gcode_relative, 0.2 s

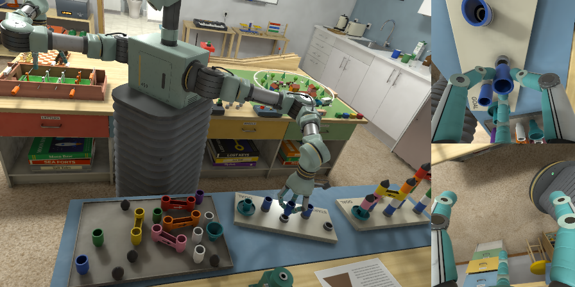R 164 -587 249, 0 0 -100, 0 100 0, 142, tips 0 -82 147, 71 41 147, -71 41 147. L 109 657 96, 0 1 -100, 52 86 1, 25, tips 0 20 146, 18 -10 146, -18 -10 146. Base. Camera 906 669 777, -76 -33 -55, -50 85 17

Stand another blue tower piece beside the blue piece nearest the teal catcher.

T2 G91 G1 X-0.3 Y0.4 Z-0.2 A-0.2 B0.0 C-0.1 S10.3
